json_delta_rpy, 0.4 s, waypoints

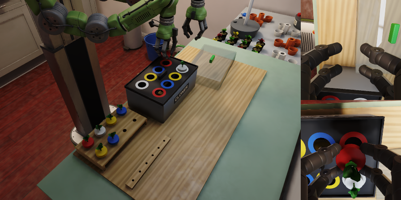R 462 115 188, 0 -1 -100, 1 100 -1, 25, tips 19 -20 146, 18 21 146, -18 19 146, -18 -19 146. L 502 313 199, 0 0 -100, 100 8 0, 25, tips 19 20 146, 18 -20 146, -18 -21 146, -18 21 146. Base. Camera 934 -642 774, -43 56 -71, 82 58 -3

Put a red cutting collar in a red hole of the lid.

{"right": {"position": {"x": -0.9, "y": 5.2, "z": -34.2}, "rotation": {"roll": 0.5, "pitch": -0.2, "yaw": 0.0}, "grip": 0.08, "thumb": {"thumb_x": 0.3, "thumb_y": 7.0, "thumb_z": -2.8}, "index": {"index_x": 0.0, "index_y": -11.7, "index_z": -3.9}, "middle": {"middle_x": 0.0, "middle_y": -11.8, "middle_z": -3.9}, "ring": {"ring_x": 0.0, "ring_y": 11.9, "ring_z": -3.9}}, "left": {"position": {"x": 0.0, "y": -0.7, "z": 0.1}, "thumb": {"thumb_x": 0.0, "thumb_y": 0.1, "thumb_z": 0.0}, "index": {"index_x": 0.0, "index_y": -0.1, "index_z": -0.1}, "middle": {"middle_x": 0.0, "middle_y": -0.1, "middle_z": -0.1}, "ring": {"ring_x": 0.0, "ring_y": 0.2, "ring_z": 0.0}}}
